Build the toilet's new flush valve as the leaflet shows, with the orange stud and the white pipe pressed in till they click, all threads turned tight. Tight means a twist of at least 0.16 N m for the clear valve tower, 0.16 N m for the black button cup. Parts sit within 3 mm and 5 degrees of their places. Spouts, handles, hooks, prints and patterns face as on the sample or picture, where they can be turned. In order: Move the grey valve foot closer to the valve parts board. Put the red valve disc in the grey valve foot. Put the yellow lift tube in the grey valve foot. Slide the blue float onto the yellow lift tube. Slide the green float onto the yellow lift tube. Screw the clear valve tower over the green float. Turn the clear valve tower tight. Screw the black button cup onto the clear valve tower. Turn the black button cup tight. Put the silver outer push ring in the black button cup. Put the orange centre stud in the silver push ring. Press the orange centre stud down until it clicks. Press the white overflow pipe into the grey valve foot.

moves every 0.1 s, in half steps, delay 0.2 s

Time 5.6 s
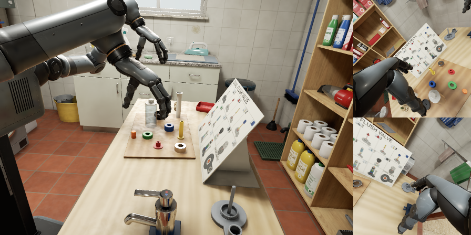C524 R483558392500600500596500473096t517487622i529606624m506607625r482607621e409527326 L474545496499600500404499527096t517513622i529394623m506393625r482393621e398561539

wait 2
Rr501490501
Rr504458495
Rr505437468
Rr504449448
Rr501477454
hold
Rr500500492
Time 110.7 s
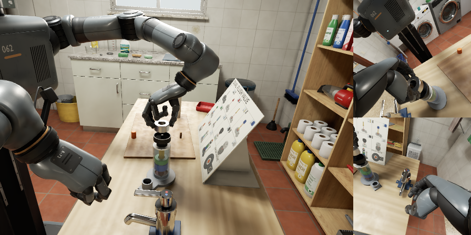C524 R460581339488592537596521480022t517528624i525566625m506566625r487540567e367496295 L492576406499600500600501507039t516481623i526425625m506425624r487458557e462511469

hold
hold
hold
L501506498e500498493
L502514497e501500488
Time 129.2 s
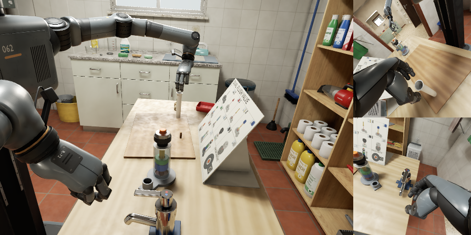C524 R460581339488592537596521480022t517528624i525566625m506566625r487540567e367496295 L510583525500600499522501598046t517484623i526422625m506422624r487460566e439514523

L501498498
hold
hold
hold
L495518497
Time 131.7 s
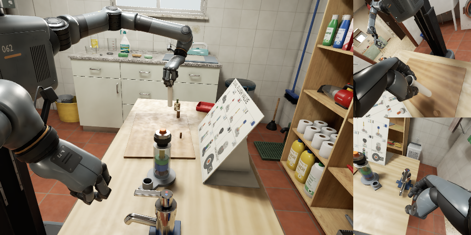C524 R459581339488592537596521480022t517528624i525566625m506566625r487540567e367496295 L494576513501600499553500585014t516469623i525438625m506439623r487460559e427508531

L461486399499526502500t504478492i499514495m500509496r500499499
L464488398499528502500t503479493m500508496r500499499
L468490396499528502500t503482494i499512496m500507497r500499499
L473492397500528500500t502485496i499510497m500505498r500499499e528492481
L475496397500528500500t502488496i499509497m500504498e539492473
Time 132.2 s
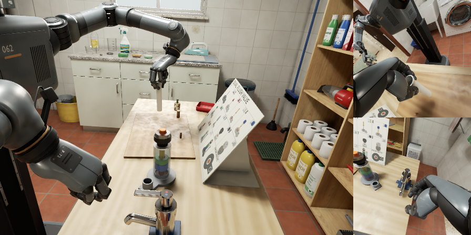C524 R460581339488592537596521480022t517528624i525566625m506566625r487540567e367497295 L483571486500600500573500568015t516469623i525438625m506439623r487458557e424503531

L477496395499528502500e546496466
L478498393497528500500e551500460
L481498396497526500500t503483495i499511497m500506498e555504453
L484500395500526500500t504476492i499514495m500509496e558506446
L485504394500528500500t503478493i499513496m500508497e561506435
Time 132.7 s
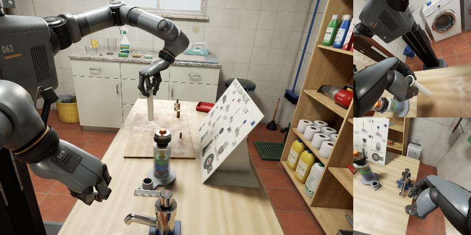C524 R460581339488592537596521480022t517528624i525566625m506566625r487540567e367497295 L476570457500600499589501546015t516470623i525438625m506439623r486457556e435502523

L488506393498528499500t503481494m500507497e559508427
L491508393497528500500t503480493i499513495e555508419
L495510393497528500500t503478493i499514495m500509497e552512409
L497512394498526499500t503477492i499515495m500509496e547516403
L501516395500526500500t503476491e540520396
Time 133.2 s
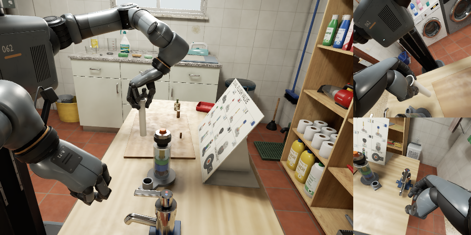C524 R460581339488592537596521480022t517528624i525566625m506566625r487540567e367496295 L473572428499600499598501521015t517470623i525438625m506439623r486457556e452504504

L507522397500528500500t503477492e533528388
L518530400498528499500t503479493i499514495m500508496e523532381
L524538407498528499500t503480493i499513495e510538382
L533538430498526499500t503481494m500507497e501538395
L535536454500522497500t502482494i499512496m500506497e494534415
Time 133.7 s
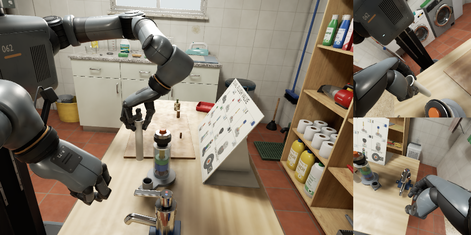C524 R460581339488592537596521480022t517528624i525566625m506566625r487540567e367496295 L475578400498600500600502495015t517470623i525438625m506440623r486457556e462511474

L529528476500518497500e490520441
L520520492498512499500t502481494m500507497
L512508501498508499500t502484495i499511496m500506498
Lt502487496i499510497m500505498
L502500501501502498500
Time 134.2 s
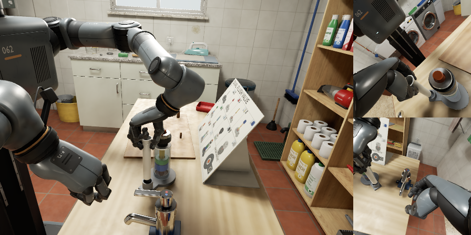C524 R460581339488592537596521480022t517528624i525566625m506566625r487540567e367497295 L482586390499600499597501478015t516470623i525438625m506439623r486457556e460518453

Lt502486496
Lt502485496m500506498
Lt502483495i499511496
hold
L501506498503500502500m500506497
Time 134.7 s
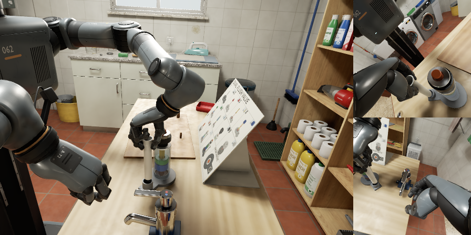C524 R460581339488592537596521480022t517528624i525566625m506566625r487540567e367497295 L483586390499600500597501476015t517470623i525438625m506439623r486457556e460519452

L502514494505500506500
L501518496
L501518498
L500518500
L499516502i499511496
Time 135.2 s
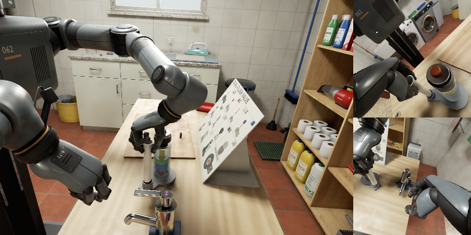C524 R460581339488592537596521480022t517528624i525566625m506566625r487540567e367497295 L483589390496600502597504476015t516470623i525438625m506439623r486457556e459521448

L499510502
Lt503482494
hold
hold
L500504500t503478492i499514495m500509496
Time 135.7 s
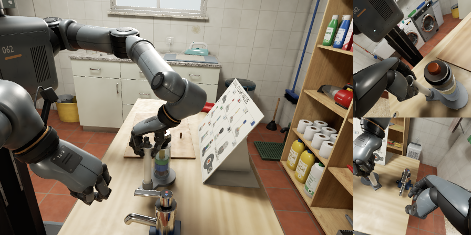C524 R460581339488592537596521480022t517528624i525566625m506566625r487540567e367497295 L483592390496600502597504476015t516470623i525438625m506439623r486457556e459523448

L500510500t504470488i499518493m500512494
L500514500t504470487i498519493m500513494
L500514500t504469487i498520493m500514494
L500514500t505469487
L500514500
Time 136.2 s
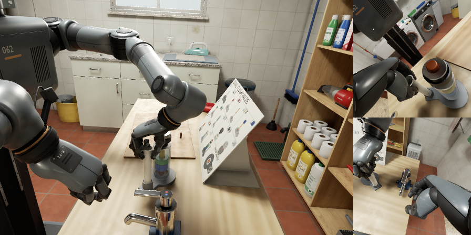C524 R460581339488592537596521480022t517528624i525566625m506566625r487540567e367497295 L483594390497600502597504476014t516469623i525438625m506439623r486457556e459525447

L499516502
L500520500t505467486i498521492m500515493
L502524501t506465484i498522491m500516492
L502528501t505464483
L502530501t505465484i498521492m500515493
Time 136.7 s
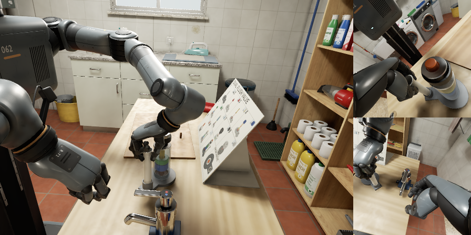C524 R459581339488592537596521480022t517528624i525566625m506566625r487540567e367497295 L483596389497600502597504476014t516469623i525438625m506440623r486457556e459526447

L503530500
L503530500
hold
hold
L502520501t505466485i498520492e500500497
L502510501
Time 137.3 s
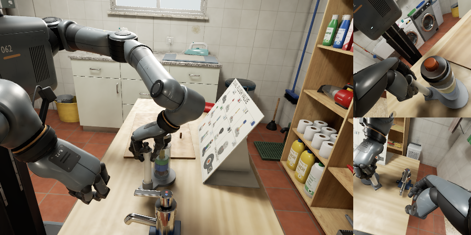C524 R459581339488592537596520480022t517528624i525566625m506566625r487540567e367497295 L483596390497600502597504476014t516469623i525438625m506440623r486457556e458527446

L503500500
L500492500
L500492500t505468486m500514493
Li498519493m500514494
Lt504469487m500513494
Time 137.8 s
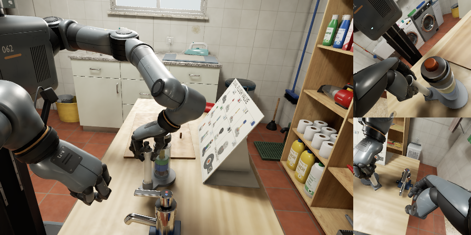C524 R460582339488592537596521480022t517528624i525566625m506566625r487540567e367497295 L483596390496600502597504476014t516469623i525438625m506440623r486457556e459525447

Lt504470487i499518493
Lt504471488
Lt503478492i499514495m500509496
L500502500t501492498i500505499m500503499
L500506500t500501500i500499500m500499500
Lt500501500m500499500
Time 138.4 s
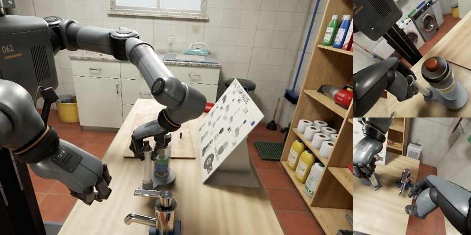C524 R460581339488592537596521480022t517528624i525566625m506566625r487540567e367496295 L483595390496600502597504476014t516470623i525438625m506440623r486457556e459525447

Lt500501500i500498500m500498500
Lt500501500i500498500m500498500
Lt500505500i501493500m500494500r500501502
Lt501510500i501489499m500487500r500501505
Lt501512500i501488499m500483500r500501505
Lm500490500r500501505
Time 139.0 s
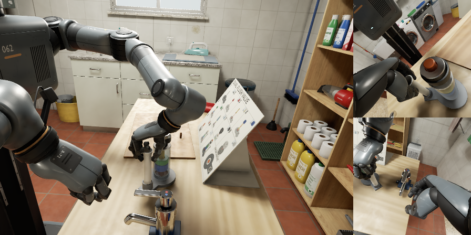C524 R460581339488592537596521480022t517528624i525566625m506566625r487540567e367496295 L483596390497600502597504476022t516473623i525434625m506435624r486457556e459525447

Lt500504500m500497501r500501505
L500498500r500501505
L500486500
L500470500
L497446500
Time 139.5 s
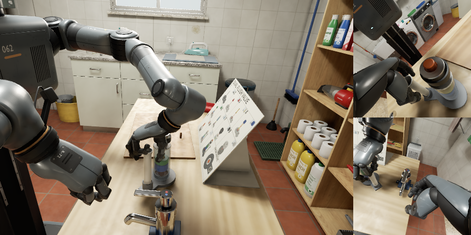C524 R460581339488592537596521480022t517528624i525566625m506566625r487540567e367496295 L483596390497600502597504476046t517485623i526422624m506422625r487459565e459525447

L492424501e507458517
L482416502e505448523
L470420501e503448527
L463436501
L458454500
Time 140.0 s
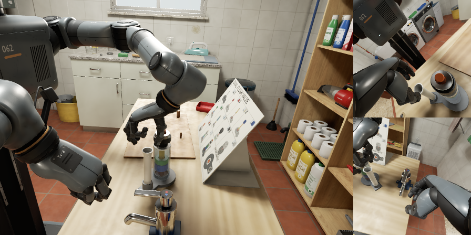C524 R460581339488592537596521480022t517528624i525566625m506566625r487540567e367496295 L481580390497600502597504476046t517485623i526422624m506422625r487459566e460516451

L464474502
L474486501
L486494500
hold
hold
